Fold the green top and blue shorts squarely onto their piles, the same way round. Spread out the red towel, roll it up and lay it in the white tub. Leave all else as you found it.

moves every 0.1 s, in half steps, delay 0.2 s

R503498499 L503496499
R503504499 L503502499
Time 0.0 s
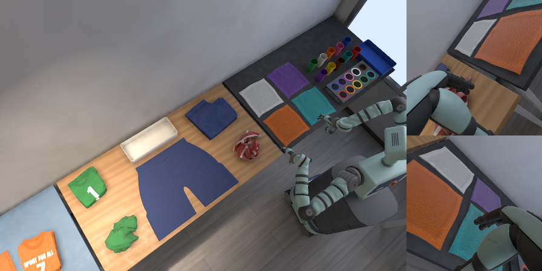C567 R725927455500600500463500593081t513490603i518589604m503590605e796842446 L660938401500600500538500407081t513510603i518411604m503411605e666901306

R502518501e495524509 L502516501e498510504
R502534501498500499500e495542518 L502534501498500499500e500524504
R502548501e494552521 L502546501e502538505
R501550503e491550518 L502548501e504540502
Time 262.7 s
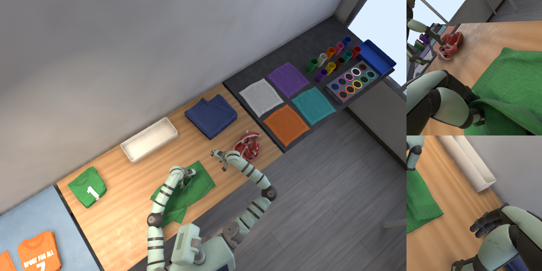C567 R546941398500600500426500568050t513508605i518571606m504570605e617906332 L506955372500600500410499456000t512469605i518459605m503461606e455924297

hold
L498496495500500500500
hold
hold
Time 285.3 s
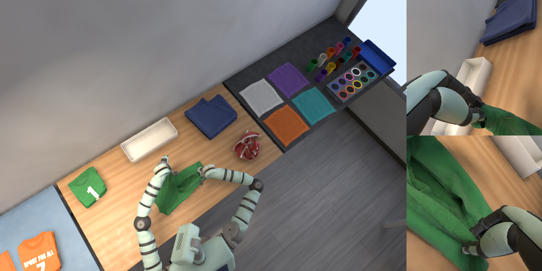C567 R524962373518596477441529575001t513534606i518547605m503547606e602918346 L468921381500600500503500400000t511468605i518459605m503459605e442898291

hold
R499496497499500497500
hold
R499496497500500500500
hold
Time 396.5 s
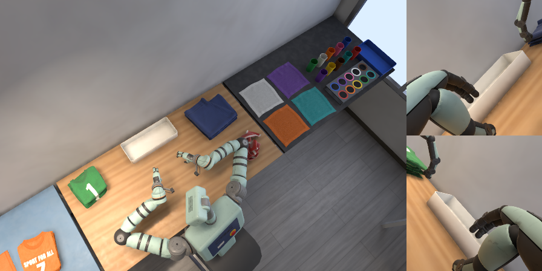C567 R495934395460591513424459551047t513510604i518569605m504569605e586925415 L459934370497591542532541414046t513490605i518431605m504431605e414920276

B475432480
B475433480
B475434481
B476436481
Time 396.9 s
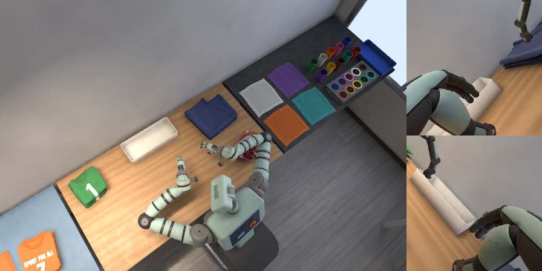C567 R532934411461591516427459555047t513510604i518569605m504569605e624925425 L495934388500591542526541413046t513490605i518431605m504431605e444920297

B477437482
B478439483
B479442483
B480445484
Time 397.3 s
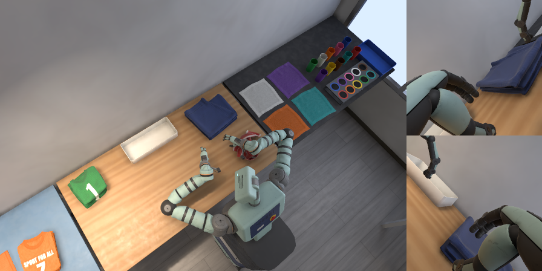C567 R568934424462591518431459559047t513510604i518569605m504569605e661925432 L530934403502591542521541411046t513490605i518431605m504431605e474920315

B481449485
B482452486
B484456487
B486460489
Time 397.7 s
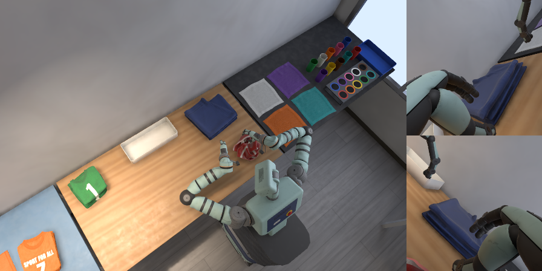C567 R599934433463591520434459563047t513510604i518569605m504569605e693925437 L560934414504591542517541410046t513490605i518431605m504431605e500920329

B487464490
B489469491
B490474492
B492479494
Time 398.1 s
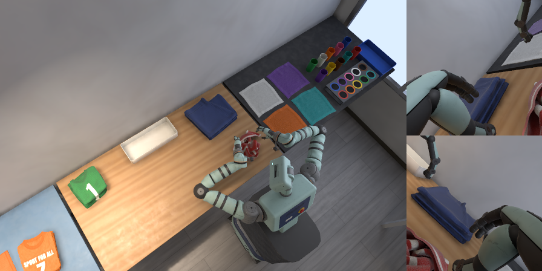C567 R621934438463591521436459565047t513510604i518569605m504569605e717925440 L582934421506591542514541410046t513490605i518431605m504431605e520920338

B494484495
B496489497
B498495498
hold
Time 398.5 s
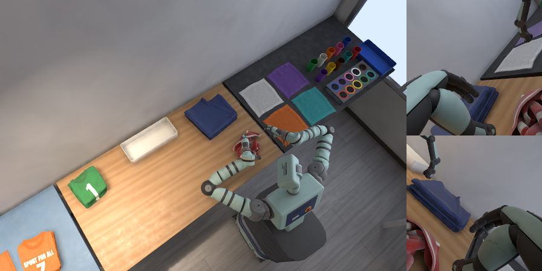C567 R633934441464591522437459566047t513510604i518569605m504569605e730925440 L593934424506591542512541409046t513490605i518431605m504431605e531920343

hold
hold
hold
hold
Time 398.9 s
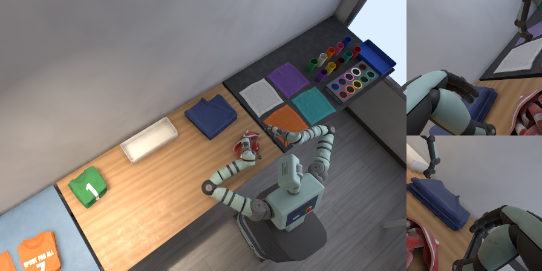C567 R633934441464591522437459566047t513510604i518569605m504569605e732925440 L593934424507591542512541409046t513490605i518431605m504431605e532920344

R496506503498498495500t500504500i500496500m500495500 L496504500493486496500i500501500m500501500
R492514507497494492500t500510500i500494500m500497500 L488512501487474495500t501490499i500506499m500503499
R490516511496494491500t500502500i500498500m500499500 L486514502485470495500t500498500i500502500m500502500
R490516511496494489500t500506500i500496500m500498500 L486514502483468494500t500494500i500504500m500503500
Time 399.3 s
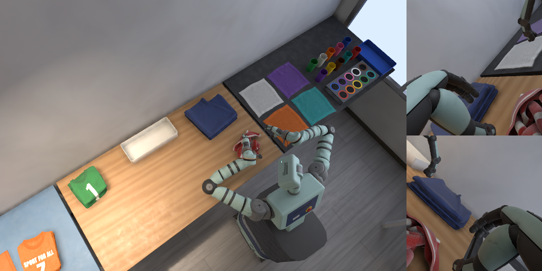C567 R633935441466592520435461566043t513511604i518567605m504567605e731925441 L593935424506592539519537409045t513490605i518432605m504432605e533920345

R489516508496494489500t500499500i499500500 L486514502483468494500t501483496i500512498m500507499
R489516508496494491500t500499500i499500500 L486514502483468494500t500498500i500502500m500501500
R491516509496494491500i500501500 L486514502483468494500t500505500i500497500
R490516511496494489500 L486512502483470494500
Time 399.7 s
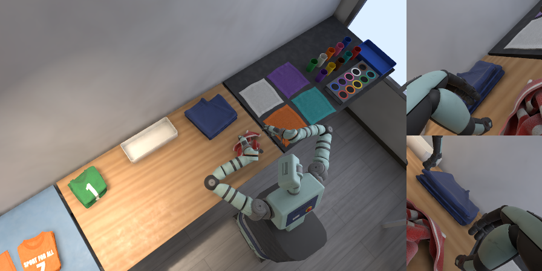C567 R630940444473595515429470563036t513515604i517564605m504564605e728928442 L589940425502597526545522414024t513476603i518442604m504438604e537914351

R490516511496494489500 L486512502483470494500
R491516509498494490500 L487514500483468494500
R491516509497494492500 L487514500485468495500
R489516508496494491500 L486514502485470495500
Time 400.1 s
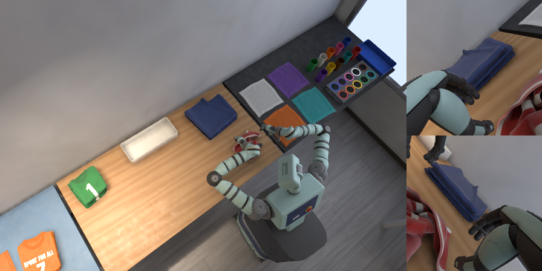C567 R629944446479597512424477561038t513514604i518564605m504564605e726929442 L586943425502599515563510423037t513485604i518436605m504435605e539910355

R489516508496494489500 L483514503483470494500
R488514510496494489500 L484514501483468494500
R490516511496494489500 L486514502483468494500
R491514509497494492500 L486512502486472493500
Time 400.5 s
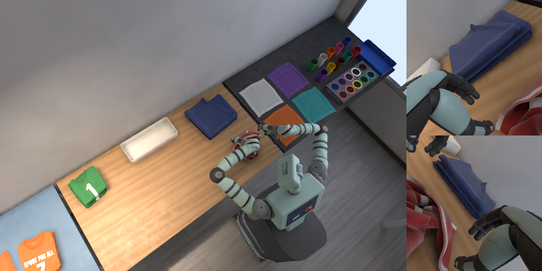C567 R627949449486599508420484558038t513514604i518564605m504564605e722930443 L582947426505600503580498440038t513486604i518435605m504435605e543905358

R495508502498496495500 L492506498493484496500
L497500496498494499500
R501496498
hold
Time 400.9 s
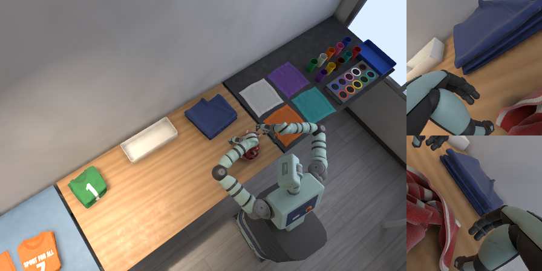C567 R625952451492600505417490555038t513514604i518564605m504564605e719931444 L580950426509600496589490455038t513486604i518435605m504435605e547902361

R501498498 L501500498
R501508503500502500500 L499512502
R499518506 L496524504
R498524508 L493528505
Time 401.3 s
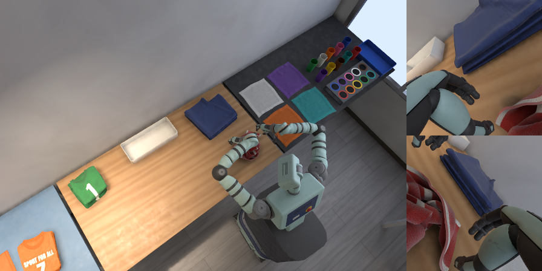C567 R625953451492600506417490556038t513514604i518564605m504564605e719932444 L580951426509600496589490455038t513486604i518435605m504435605e547903361

R500524509 L493528505e496536507
R501524507 L496530504500502500500
R500522504 L496530503
R500518500 L497520501
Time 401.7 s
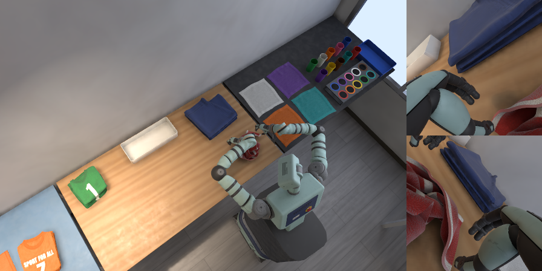C567 R625959453492600506418490556038t513514604i518564605m504564605e720936443 L578959428509599495588490454038t513486604i518435605m504435605e546909362

R500514496 L499514497
R499512493 L500512496
R499510493 L502512496
R499510493 L502510496
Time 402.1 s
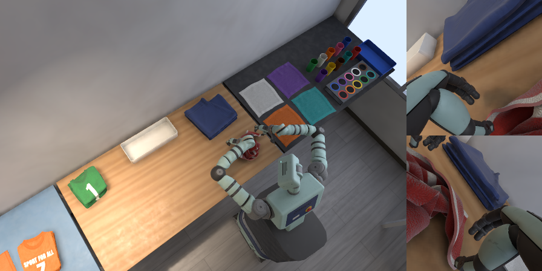C567 R625962453492600506418490556038t513514604i518564605m504564605e720938443 L578963428509599495588490454038t513486604i518435605m504435605e545912363

R500512491 L502510496
R500512491 L502512496
R499510493 L502510496
R498504495 L501504498
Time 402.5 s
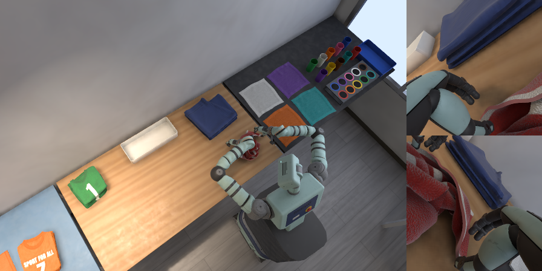C567 R625966452492600506418490556038t513514604i518564605m504564605e720940442 L578966428509599495588490454038t513486604i518435605m504435605e545914363

L501500498
hold
hold
R501498498
R501500498 L501498498
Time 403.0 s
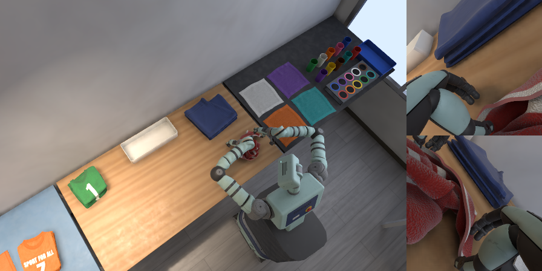C567 R625967452492600506418490556038t513514604i518564605m504564605e720941442 L578967428509599495588490454038t513486604i518435605m504435605e545915363

R499502497 L501500498
R499504497 L502502496
R501504498
R501504498
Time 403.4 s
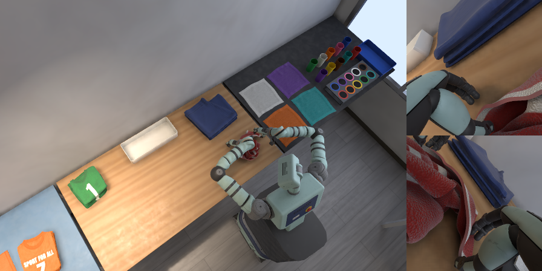C567 R624968452492600506418490556038t513514604i518564605m504564605e720941442 L578968428509599495588490454038t513486604i518435605m504435605e545915363

R499504497 L501498498
R498506499 L501500498
L498502499
R500506500
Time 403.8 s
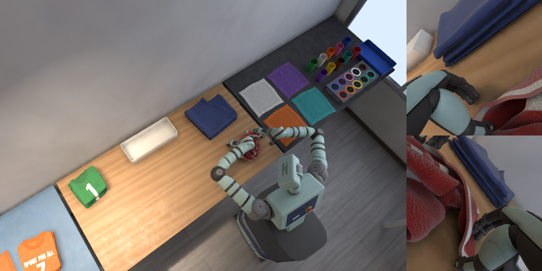C567 R624969451492600506418490556038t512514604i518564605m504564605e720942442 L579968428509599495588490454038t513486604i518435605m504435605e545915363

L500500500
Rt501500501 L501500498
R501504498501502503500 L501500498
L501500498
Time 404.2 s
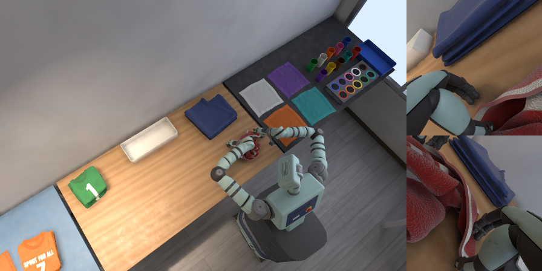C567 R624969452492600505417491556038t512514604i518564605m504564605e720942442 L579969428509599495588490454038t513486604i518435605m504435605e545916363

R500504500 L501502498
Li500500501
hold
Rt501499500 Lm500500501
hold
Rt501503500i500497500m500498500 Lt500498500i500503500m500502500
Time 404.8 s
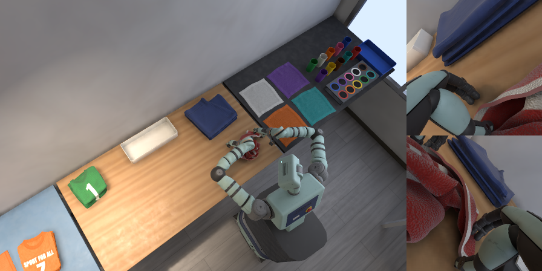C567 R624969452492599505418490556038t512514604i518564605m504564605e720942442 L579969428508600496588491454038t513486604i517436606m504435605e545916363

R498504499t501505500i500495500m500495500 Lt500496501i500506500m500505500
R497504501i500495500 L504504497m500505500
Rt501505500i500495500m500495500 L506502496t500496500i500506500m500505500
R497504501t501505500i500495500m500495500 L504502496t500495500i500506500m500505500
R496504503t500505500i500495500m500495500 L504502496t500495500i500507500m500505500
R496502503t500506500i500494500m500495500 L504502496t500496500i500507500m500505500
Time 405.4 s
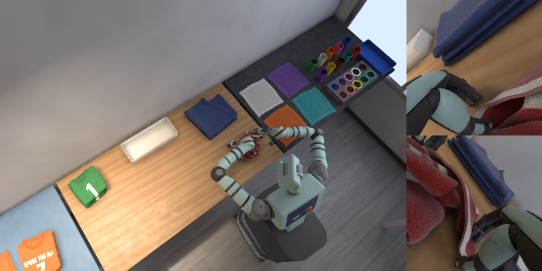C567 R624969452492600505418490556032t512515605i518559605m504559605e720942442 L579969427508600496588491454030t513482605i517440606m504440605e546916363

R496504503i500494500m500495500 L504502496t500495500i500507500m500505500
Rt500507500i500494500m500495500 Lt500495500i500507500m500505500
R497502501t500507500i500494500m500495500 L504502497t499495500i500508500m500505500
R495502502t500508500i500494500m500495500 L504500497t499494500i500508499m500506500
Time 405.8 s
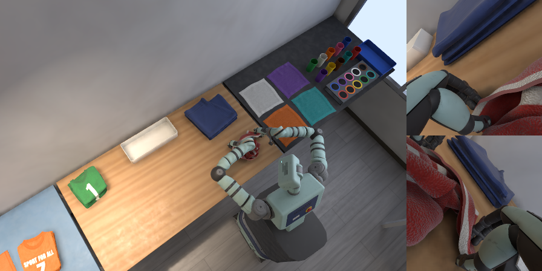C567 R624969452492600505418490556023t512518605i518553606m504553605e719942442 L580969427509600496588490454019t513477605i517446606m504446605e546916364

R495504502t500508499i500493499m500495500 L504502496t500494500i500508499m500506500
Rt500508499i500493499m500495500 Lt500494500i500507499m500506500
R497504501t500508499i500494499m500495500 L502500496t500493499i500507498m500506499
R497502501t501506500i500494499m500495500 L502502496t500492499i500507498m500506499
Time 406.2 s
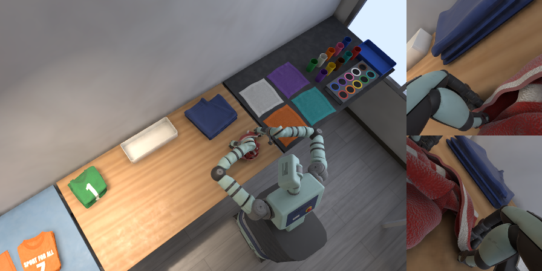C567 R623969453491599505418490556011t512523605i518546606m504547605e719942442 L581969427509600496588490454006t513472605i518454606m504453606e546916364

Rt501507500i500494499m500495500 Lt500497499m500506499
R498504499t501503499m500494499 Lt500490497m500504498
R498506499t501512497i499493498m500496498 L501504498t502475490i498515493m501509495
Rt503527490i497485493m500492495 Lt504463481i497522488m501513492
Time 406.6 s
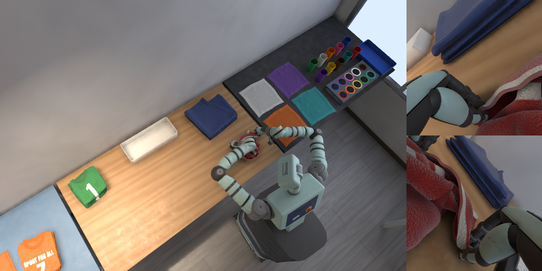C567 R623969453491599506418489556004t512526606i518542606m504543606e718943442 L581969426509600496588490454001t513470606i518457606m503456607e546915364

Rt505539480i496477487m501488492 Lt505460477i497525485m501515491
Rt506542477i496475485m501486492
Rm502486492
hold
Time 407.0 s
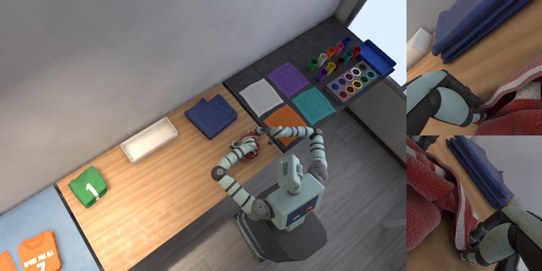C567 R622969453491599506418489556002t512527606i519540605m503542606e718943442 L581969426509600496588490454000t512468605i517458605m504456606e546916364

R500502500 L499500497
R500492500 L498488499501502503500
R498478499 L498474499501504503500
R498468499500502500500 L499466497503506504500
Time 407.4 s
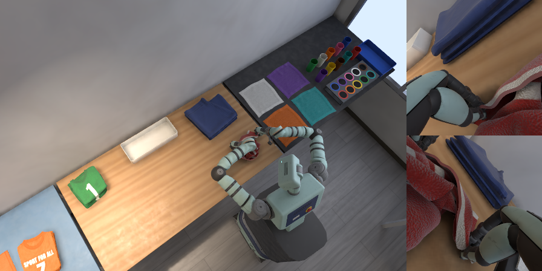C567 R622969453491599506418490556002t511527605i518541605m503543606e718943442 L581969426509600495588490454000t512467605i518459605m503457606e546915364

R499462497 L500462496503506504500
R499464497501502498500 L499464497502504505500
R498464499 L497462496502506505500
R497454496500504500500 L493452492504512504500
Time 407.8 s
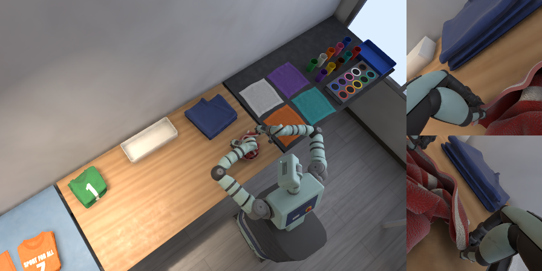C567 R622962453492599506419490557002t511527605i518541605m503543606e717939443 L581962426506600497587493450000t512466604i518459605m503458606e546911363

R496442494501508503500 L488442487506518505500
R495436493502510501500 L487436487506520505500
R495434493502508501500 L488436485506520505500
R495436493502508501500m501485491 L488436485505520507500e482494473
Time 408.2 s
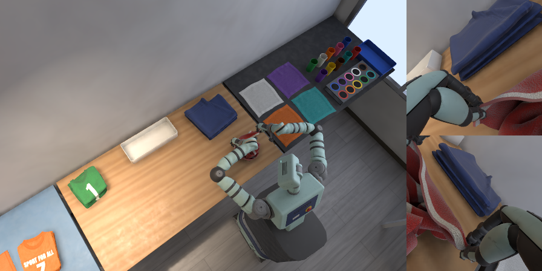C567 R621952453491599507421489561002t511527605i518541605m503543606e715933445 L579951425501600500581499441000t512466604i518459605m503458606e544906359

R495436493502510501500 L487436487505520507500
R495436493501508503500 L487438487506522505500
R496438491501508503500 L486438484506522505500
R495436493502510501500 L488436485505520507500
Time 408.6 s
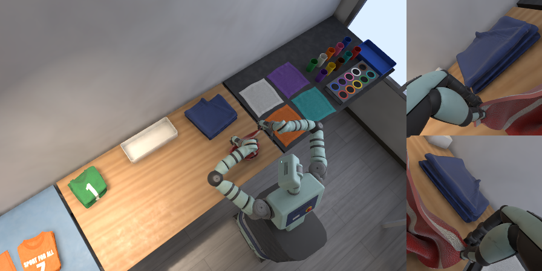C567 R620938452491599508426488566002t511527605i518541605m504543606e711923446 L575937423497600504571505429000t512466604i518459605m503458605e540903353

R495434493502508501500 L488436485505520507500
R497436492502508501500 L488436485506520505500i497523486
R497440492504508502500 L489442486506518505500
R498462495 L494464490504512504500
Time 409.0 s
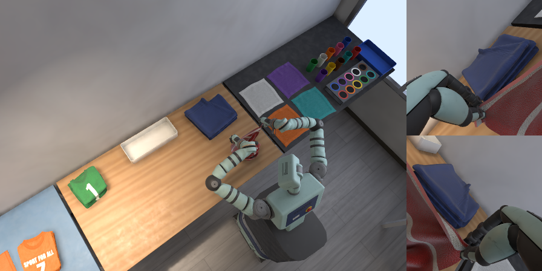C567 R619924451491599510430487570002t511527605i518541605m504543606e707913446 L572924420493599510558512419000t512466604i518460605m503458605e537900346

L499486497
hold
hold
hold
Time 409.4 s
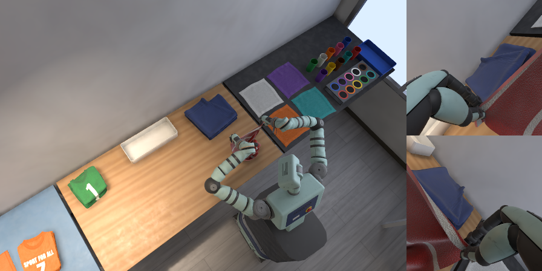C567 R618918450490599511432485572002t511527605i518541605m504543606e705907445 L571918419492599513552515416000t512466604i518460605m503459605e536898342

hold
hold
R504498497 L502498496
hold
hold
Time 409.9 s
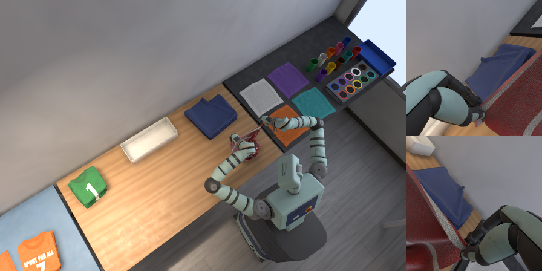C567 R618918450490599511432485572002t511527605i518541605m504543606e705908445 L571918419492599513552515416000t512466604i518460605m503459605e536898342

R501496498
hold
R499480497501502503500 L500482496502502501500
R496452494504502504500e483486498 L496454494505502503500
R496434491508502506500 L496432491509502505500
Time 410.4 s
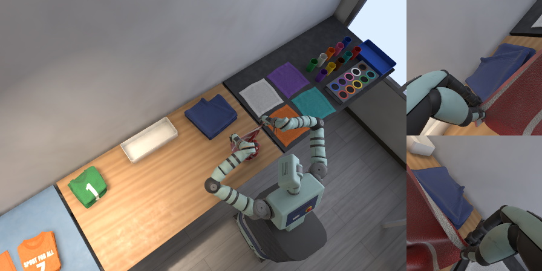C567 R618918450490599511432485572002t511527605i518541605m504543606e705908445 L571917418492599513552515416000t512466604i518460605m503459605e536898342

R496428491509504509500 L496428489511502505500
R496428491507504508500 L496428491511504505500
R495428493508502506500 L495430493509504505500
R493430492510502507500 L495430493509502505500e507488504
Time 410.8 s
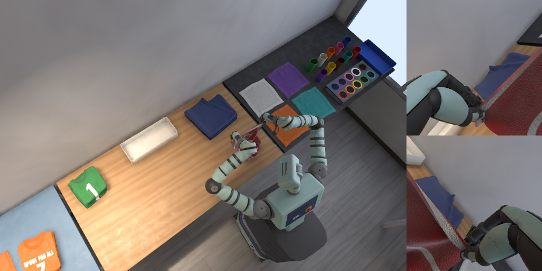C567 R617904449485598517435478573002t511527605i518541605m504543606e703902444 L570904417489597519549522416000t512466604i518460605m503459605e536894340

R495430493509504509500 L496428491510502507500
R496428491507504508500 L496430491510504507500
R496428491509502509500 L496430491511504505500
R496428491509502509500 L496428491511502505500
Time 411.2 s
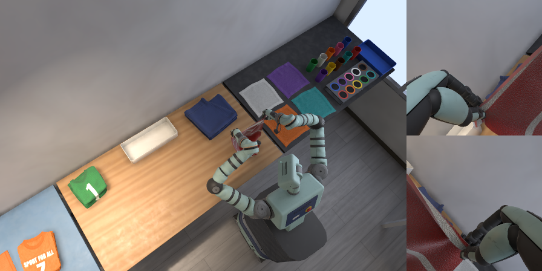C567 R615887448480595523439469573002t511528605i518541605m504544607e698891440 L568887416485595527546531417000t511466604i518460605m503459605e538888339

R495428493510502507500 L496430491511502505500
R493428492512502508500e471480487 L495430493512502506500
R491428491514502512500 L490426493516500508500
R490426493515500514500 L488424492517500511500
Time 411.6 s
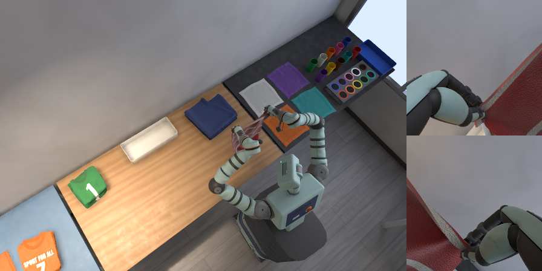C567 R614873447476592529441462571002t511528605i518541605m504544607e695886437 L566873415482592534543538418000t511466604i518460605m503459605e540885338

R490424493518500513500 L489424490519500512500
R490424493518500513500 L491426491520500510500
R488426492517500515500 L490426493520500510500
R490426493517500515500 L488426494520500510500e510496516
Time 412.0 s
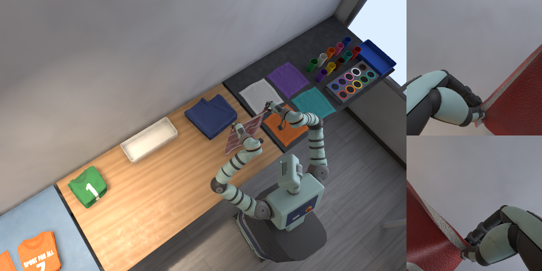C567 R611856446467586540446449566002t511528605i518541605m504544607e690881434 L563857414476586545540551424000t511466604i518460605m503459605e543881339

R490426493518500513500 L488426492520500510500
R490426493518500513500 L490426493520500510500
R490426493517500515500 L490426493521500511500m501512493
R494442495512500511500 L492442494515500510500
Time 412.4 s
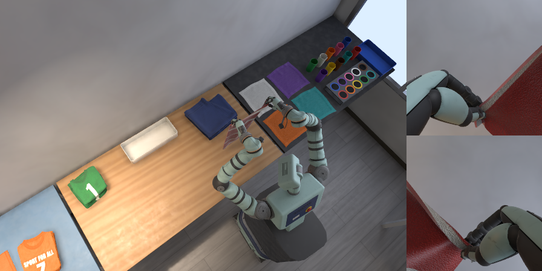C567 R607840445459576550452436559002t511528605i518541605m504545607e685876429 L560840413471577557536564432000t511466604i518460605m503459605e545878341

R497472496506500505500 L498472495
L503492499504500502500
hold
R505498498502500501500
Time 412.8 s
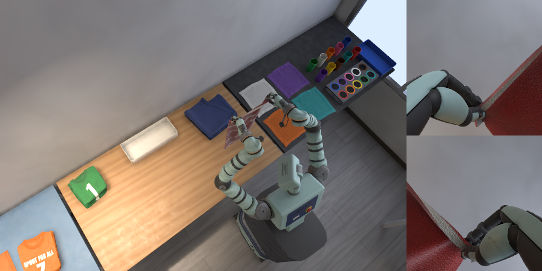C567 R606831444455570555456429555002t511529605i518541605m504545607e681872425 L558831412467570563532571437000t512466604i518460605m504459605e548876342

hold
hold
hold
hold
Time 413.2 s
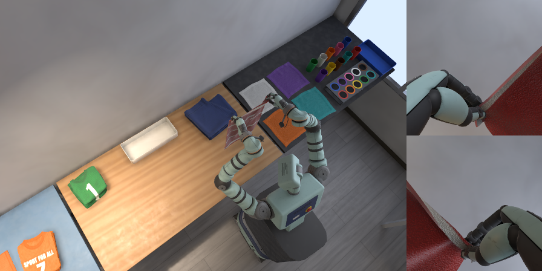C567 R606831444455570555456428554002t511529605i518541605m504545607e682872426 L558831413467570563532572438000t512466604i518460605m504459605e547876342

R503498499
hold
hold
hold
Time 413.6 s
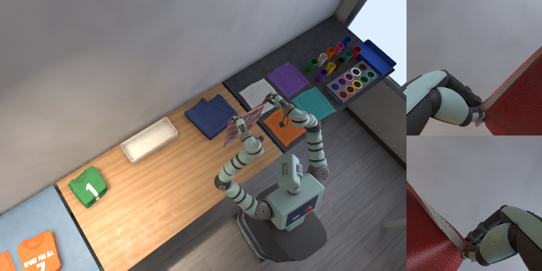C567 R606831445455570555456428554002t511529605i518541605m504545607e682872426 L558831413467570563532572438000t512466604i518460605m504459605e547876342

hold
hold
hold
hold
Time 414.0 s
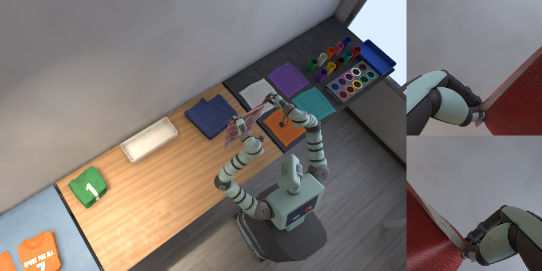C567 R606831444455570555456428554002t511529605i518541605m504545607e682872426 L558831413467570563532572438000t512466604i518460605m504459605e547876342

hold
hold
hold
hold
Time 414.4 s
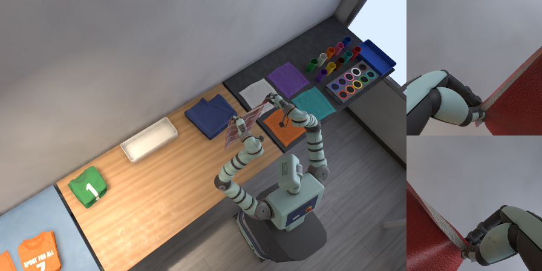C567 R606831444455570555456428554002t511529605i518541605m504545607e682872426 L558831413467570563532572438000t512466604i518460605m504459605e547876342

hold
hold
hold
hold
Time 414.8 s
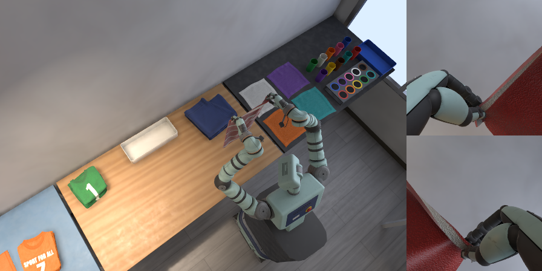C567 R606831444455570555456428554002t511529605i518541605m504545607e682872426 L558831413467570563532572438000t512466604i518460605m504459605e547876342

hold
hold
hold
hold
